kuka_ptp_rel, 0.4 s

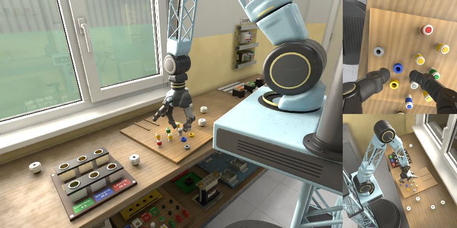R joints -1 29 -2 140 8 11 -10, 470 -3 106, 0 1 -100, 100 2 0, 35, tips 0 -30 176, 30 125 157, 0 28 178, -30 125 157. Torso joints 552. Camera -50 644 544, 60 -69 -41, -77 -64 -5

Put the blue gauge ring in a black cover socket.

PTP_REL {A1 2.52, A2 1.18, A3 0.15, A4 0.53, A5 0.01, A6 -2.00, A7 -0.99}
GRIP(35.9)
